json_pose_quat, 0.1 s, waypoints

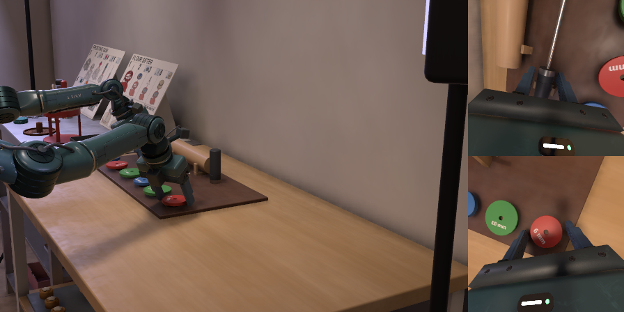R 658 -19 31, 36 31 -88, 66 -75 0, 75. L 687 398 43, 47 -14 -87, -88 -14 -45, 44. Base. Camera 295 -1438 508, 33 91 -25, 94 -34 0
{"right": {"position": [0.658, -0.019, 0.031], "rotation": [0.087, -0.907, -0.343, -0.229], "gripper": 0.075}, "left": {"position": [0.687, 0.398, 0.043], "rotation": [0.108, -0.720, 0.647, -0.228], "gripper": 0.044}, "base": [0.000, 0.000, 0.000]}

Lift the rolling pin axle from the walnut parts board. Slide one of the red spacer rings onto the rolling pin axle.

{"right": {"position": [0.659, -0.018, 0.029], "rotation": [0.091, -0.906, -0.344, -0.229]}, "left": {"position": [0.687, 0.399, 0.042], "rotation": [0.109, -0.724, 0.642, -0.229]}}
